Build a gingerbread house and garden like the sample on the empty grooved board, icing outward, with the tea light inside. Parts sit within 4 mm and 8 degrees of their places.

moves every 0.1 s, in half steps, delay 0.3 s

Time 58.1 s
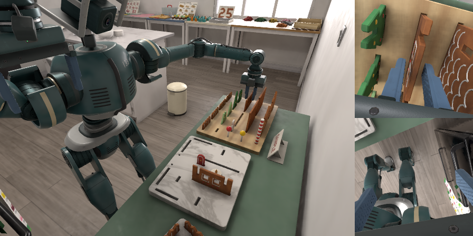C534 R434550341500600500434500425110e369527320 L595629484500600498585499447025e528572517

hold
hold
hold
hold
hold
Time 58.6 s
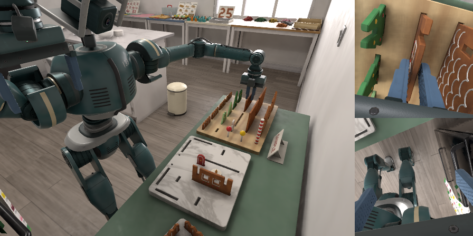C534 R434550341500600500434500425110e369527320 L595629483500600498585499447011e528572517

L500490500
L500472500
L498450498
L497430494
L490418483500504500500
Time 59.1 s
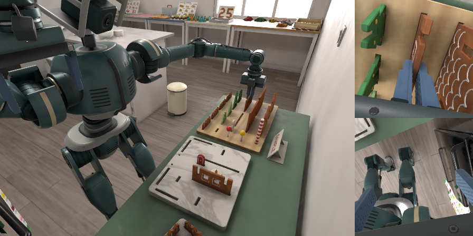C534 R434550341500600500434500425110e369527320 L595629483500600498585499447007e528572517

L481408464500510502500e509486487
Re498496500 L471412445502518502500e514482483
L462424428502526500500
L455444420500532500500
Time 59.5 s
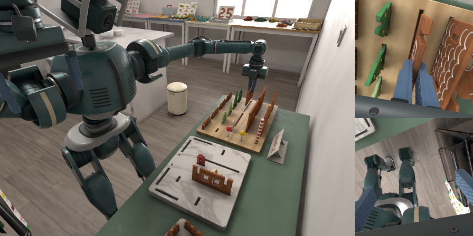C534 R434550341500600500434500425110e369527320 L594616482500600498584498446007e528571517

L454460413500536500500
L452474411500538502500
L450482409500538500500
L450490411500538500500
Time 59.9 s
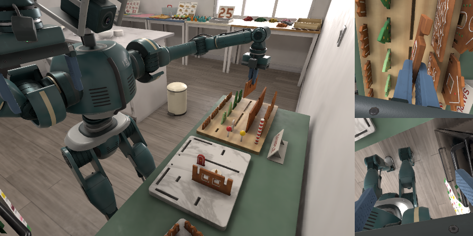C534 R434550341500600500434500425110e369527320 L587600468500600499574499432007e531568513

L450494411500538500500e519490464
L450498411500538502500
L450496409498540502500
L450498409498540502500
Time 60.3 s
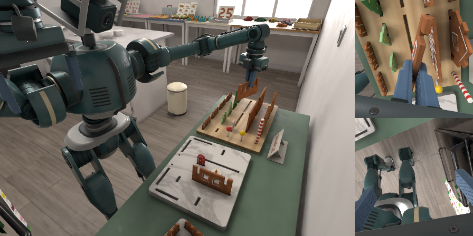C534 R434550341500600500434500425110e369527320 L577596450500600499553499415007e535567506

L450498411500538500500
L450498411500538500500
L450498411500538500500
L450500413500538500500
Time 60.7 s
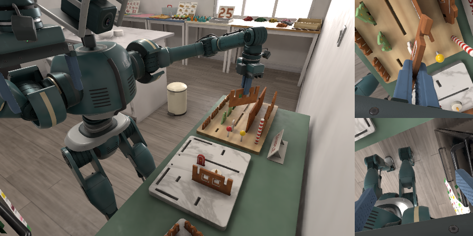C534 R434550341500600500434500425110e369527320 L566595431499600499527499404007e540565496

L450502413500540500500e512482431
L452506413500540500500e508474430
L454510413498538500500e505480428
L452522413498538500500e503498426
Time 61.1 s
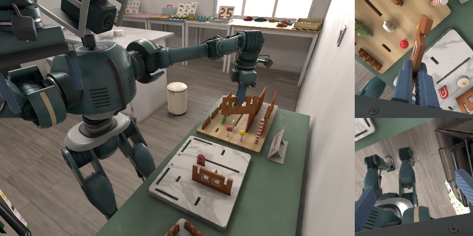C534 R434550341500600500434500425110e369527320 L556595413500600500499500400007e545565482

L454536415500538500500e499506422
L457554422500534500500
L462574432500526500500
L473584449498518500500
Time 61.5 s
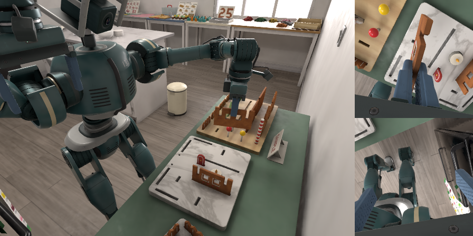C534 R434550341500600500434500425110e369527320 L546597395500600500471500404007e546561467

L483586470498510500500
L491574485
L497558494500502500500
L498538498
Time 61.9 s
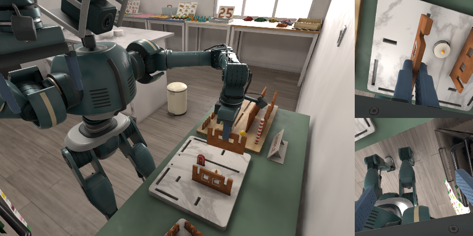C534 R434550341500600500434500425110e369527320 L539611380500600500453500412007e545567453

hold
L500504502
hold
hold
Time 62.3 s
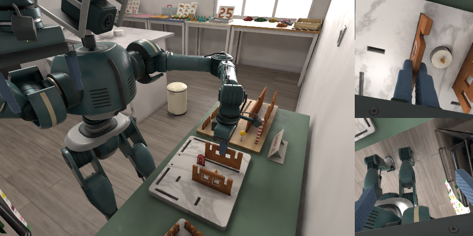C534 R434550341500600500434500425110e369527320 L538624378500600500451500413007e545573452

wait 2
L500502500
L500506498500500502500
L500510498
L500510500
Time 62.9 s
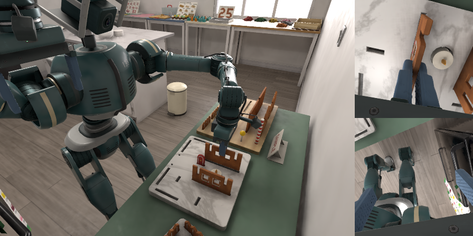C534 R434550341500600500434500425110e369527320 L538624378500600500451500413007e545573452

L500512500
L500512500
L500512500
L500508500
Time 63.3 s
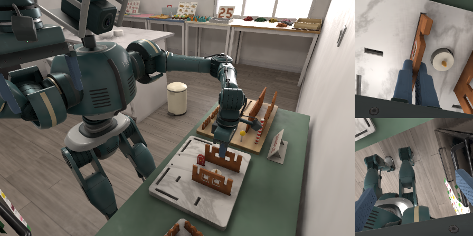C534 R434550341500600500434500425110e369527320 L538626378499600500451500413007e545574452

hold
hold
L500500500500500500510
hold
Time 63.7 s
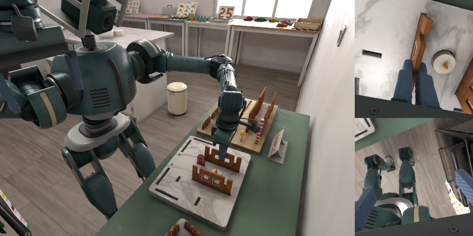C534 R434550341500600500434500425110e369527320 L538628378499600500451500413007e545575452

hold
hold
hold
hold
L500484500500500500508
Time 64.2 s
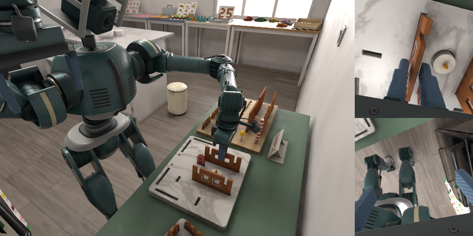C534 R434550341500600500434500425110e369527320 L538628378499600500451500413017e545575452

L502466502e502476504
L506446505
L515438513500498500500
L537442536500490500500
L561450558500478500500
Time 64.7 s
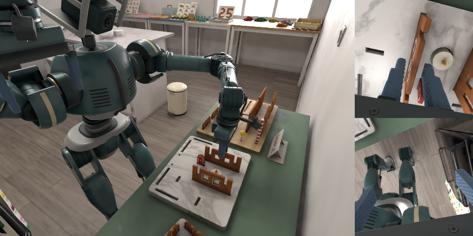C534 R434550341500600500434500425110e369527320 L538624378499600500451500413025e545573452

L572462567500458500500
L572470567502442500500
L570478565502436500500
L569480563500434500500e497486554
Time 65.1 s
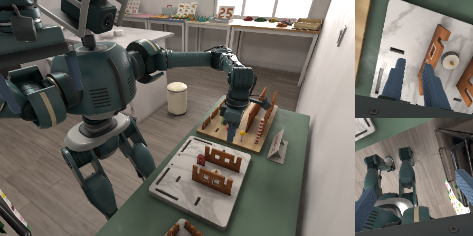C534 R434550341500600500434500425110e369527320 L547612387499600499461499408025e546568459

L569484563500434500500
L569484563500434500500
L571484563500434500500
L571486563500434500500
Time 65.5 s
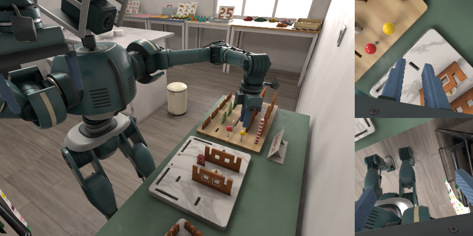C534 R434550341500600500434500425110e369527320 L561608400499600499506499400025e546566471

L570488565502434500500
L572488565502434498500
L574490567500438498500
L574494567500446498500e496492518
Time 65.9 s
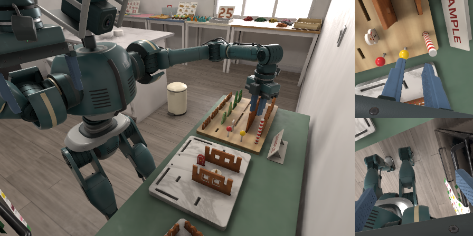C534 R434550341500600500434500425110e369527320 L575605414498600499552500414025e545565479

L569502563500464500500e497492512
L556510551500482500500
L533524533
L515530513
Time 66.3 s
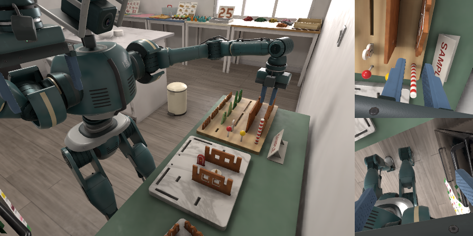C534 R434550341500600500434500425110e369527320 L591603428499600499582500443025e544565483

L504524504
hold
hold
hold
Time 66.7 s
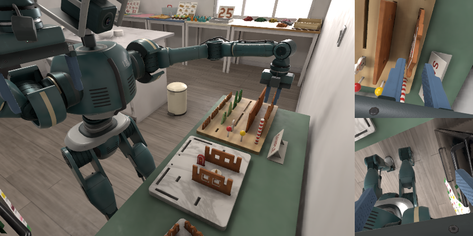C534 R434550341500600500434500425110e369527320 L597608433499600499585500447025e544565485

L500528498500500498500
L500552498
L500548500
L500524500
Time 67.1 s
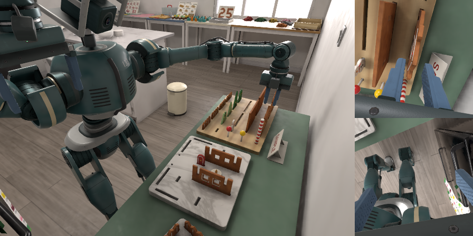C534 R434550341500600500434500425110e369527320 L597608433499600499585500447025e544566485

L500508500
hold
hold
L500500500500500500476
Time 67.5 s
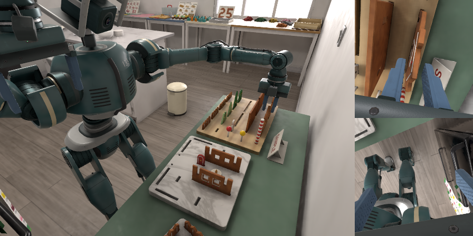C534 R434550341500600500434500425110e369527320 L597617433500600499585500447025e544569486

L500500498
hold
hold
hold
hold
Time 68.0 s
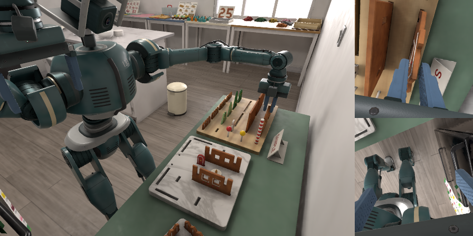C534 R434550341500600500434500425110e369527320 L597617433500600499585500447011e544569486

L500490500
L502472500
L500448498
L497428494500502500500
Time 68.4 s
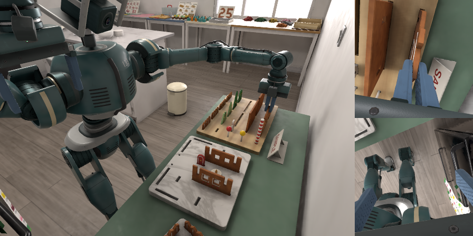C534 R434550341500600500434500425110e369527320 L597617433500600499585500447007e544569486

L490412483500514500500
L479400468500534500500e503456472
L468404457502552500500
L464422451502564498500
